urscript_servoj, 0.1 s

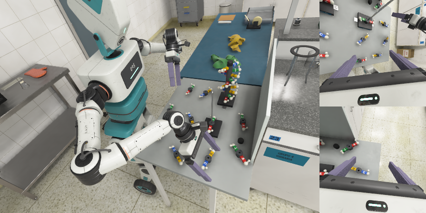R joints 91 60 -96 113 -122 72 70, 552 -292 112, 52 -9 -85, -17 -99 0, 128. L joints 53 46 -31 139 -88 92 84, 328 77 217, 13 -59 -80, 3 -80 59, 128. Torso joints 383. Base. Camera 575 -639 780, -34 65 -68, 94 29 -20
servoj([1.5816, 1.0410, -1.6728, 1.9778, -2.1263, 1.2539, 1.2152]) # right
rq_move(1) # right
servoj([0.9191, 0.8000, -0.5381, 2.4211, -1.5290, 1.5973, 1.4724]) # left
rq_move(0) # left
set_torso([0.383])
set_base([0.000, 0.000, 0.0000])

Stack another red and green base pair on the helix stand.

servoj([1.5830, 1.0421, -1.6718, 1.9788, -2.1241, 1.2544, 1.2139]) # right
servoj([1.0456, 0.7963, -0.7467, 2.4281, -1.5929, 1.6470, 1.6652]) # left
